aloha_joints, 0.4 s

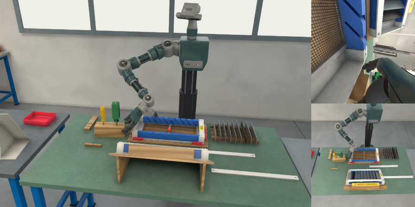R joints 54 61 -90 103 2 -77 49, 528 -388 60, 5 -76 -64, 100 7 0, 96, tips 15 -9 124, 23 102 125, 6 102 125, -10 40 66, -21 39 60. Torso joints 803. Base. Camera 1956 -24 926, -89 -11 -43, -12 99 0
[0.948, 1.062, -1.575, 1.795, 0.039, -1.336, 0.854, 1.00, 0.015, -0.009, 0.124, 0.023, 0.102, 0.125, 0.006, 0.102, 0.125, -0.010, 0.040, 0.066, -0.021, 0.039, 0.060, 0.803, 0.000, 0.000, 0.000]

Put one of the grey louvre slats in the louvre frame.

[0.937, 1.068, -1.576, 1.774, 0.029, -1.308, 0.863, 0.99, 0.015, -0.008, 0.124, 0.023, 0.102, 0.126, 0.006, 0.102, 0.125, -0.010, 0.040, 0.067, -0.021, 0.039, 0.060, 0.803, 0.000, 0.000, 0.000]
